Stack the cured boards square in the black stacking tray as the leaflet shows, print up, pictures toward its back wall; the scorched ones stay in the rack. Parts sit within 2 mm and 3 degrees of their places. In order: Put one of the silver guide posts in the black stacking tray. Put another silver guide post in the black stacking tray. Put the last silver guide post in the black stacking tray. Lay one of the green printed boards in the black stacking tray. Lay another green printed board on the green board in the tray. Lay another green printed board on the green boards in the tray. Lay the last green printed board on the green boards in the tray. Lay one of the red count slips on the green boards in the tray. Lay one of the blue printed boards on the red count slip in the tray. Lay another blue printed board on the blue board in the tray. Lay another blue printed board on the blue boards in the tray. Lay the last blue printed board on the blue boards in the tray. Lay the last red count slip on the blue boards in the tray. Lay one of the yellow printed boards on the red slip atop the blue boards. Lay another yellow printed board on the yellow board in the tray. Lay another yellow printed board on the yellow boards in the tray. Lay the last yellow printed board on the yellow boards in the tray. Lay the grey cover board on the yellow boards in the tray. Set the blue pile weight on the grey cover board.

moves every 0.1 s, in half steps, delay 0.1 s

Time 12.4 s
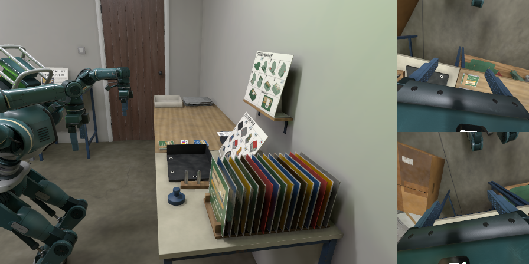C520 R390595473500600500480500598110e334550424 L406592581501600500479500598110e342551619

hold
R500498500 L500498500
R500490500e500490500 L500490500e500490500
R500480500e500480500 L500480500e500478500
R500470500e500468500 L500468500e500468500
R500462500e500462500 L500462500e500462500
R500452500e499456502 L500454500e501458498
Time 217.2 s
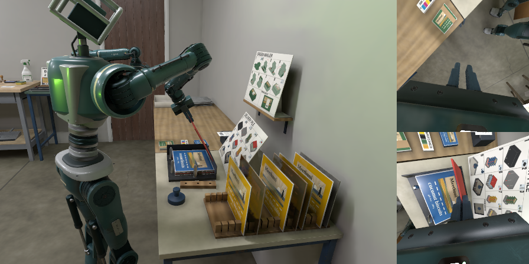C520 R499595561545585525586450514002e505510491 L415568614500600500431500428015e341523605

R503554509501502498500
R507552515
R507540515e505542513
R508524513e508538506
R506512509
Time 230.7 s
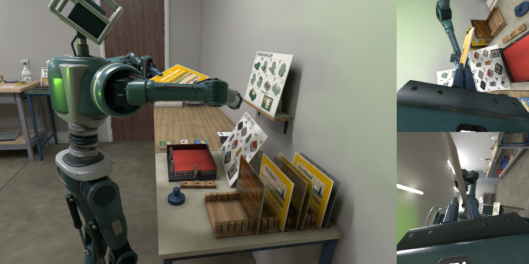C520 R500544548413475542489593534024e521537458 L460537557578529444489594534002e347536607

hold
R508504496
R524508487
R550514474500502500500 L505506496499498502500
R579522460501502498500 L516518494498492506500
R583528440509514487491 L535538485497484518500
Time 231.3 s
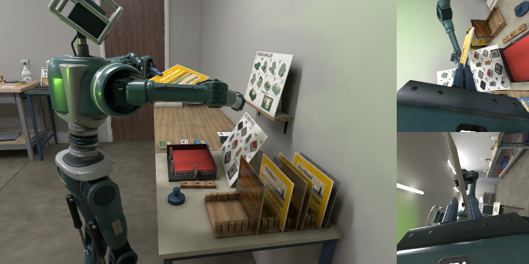C520 R505545546413475542489593534024e521539458 L460537557578529445488594533002e347536607

R561528426522532469500e502494413 L554558479497476529500
R540522414531544456500e495478370 L563572473498470535500
R530516411534550451500 L565576472498468535500
R528516415535550449500 L564578474497468537500e610456486
R529520413533548445500 L570584473494464540500e623490481
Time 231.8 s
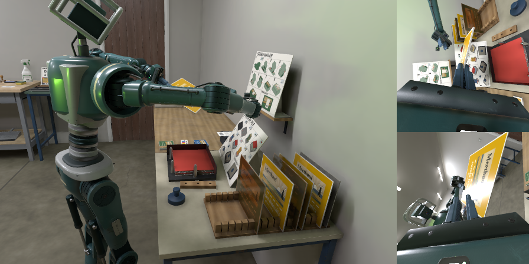C520 R520552526423487562526583550015e519537435 L474552552579547460460588525002e364520607

R535528407529544440500 L577590470495460543500e638504469
R543544403518530439500 L579594467496460544500e642506453
R548562407503512439500 L577594466496460544500e640510439
R551582416485494441500 L573594468495462543500
R556594422469480442500 L565592472495466538500
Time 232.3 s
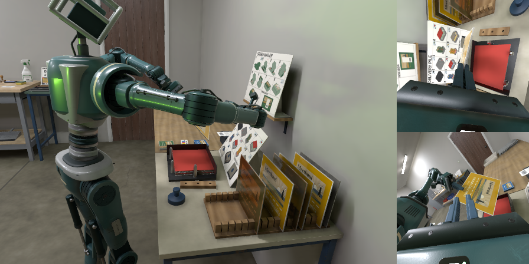C520 R530561503444507583576544548015e507538408 L493575544565574482425566501002e398520597

R565596423455478445500 L543582481497476525500
R575588423449482447500 L518566491
R587568424440490449500 L502540497501496503500
R598548425434500452500
R613530425428512453500 L500500500500500500500
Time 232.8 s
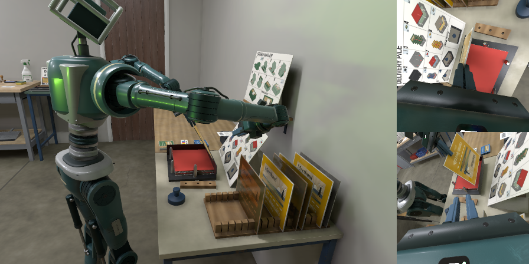C520 R548584482450562561585522547015e510537413 L503594539552585491415550486002e415528586

R624516423425520453500e519468543
R624508423425524453500
R620506425427524454500
R586528446447518468500 L500500500
R544550475473510483500
